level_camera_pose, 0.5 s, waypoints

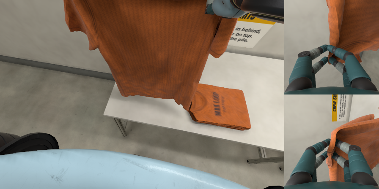R 172 133 333, 18 42 89, -8 91 -41, 0, tips 19 -7 132, 19 9 131, -19 3 130, -19 -14 131. L -170 133 402, 18 42 89, -9 91 -41, 0, tips 19 -5 128, 19 -15 129, -19 -16 130, -19 -1 129. Base. Head 12 60. Camera 1614, 0 87 49, 100 0 0
R543533333518542589492591459000t500500500i500500500m500500500r500500500 L458533350518542589491591459000t500500500i500500500m500500500r500500500 B500500500 E500500

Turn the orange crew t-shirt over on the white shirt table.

Rt500524486i500467480m500473480r500530483 Lt500485490i500525487m500528485r500475482 B380512500
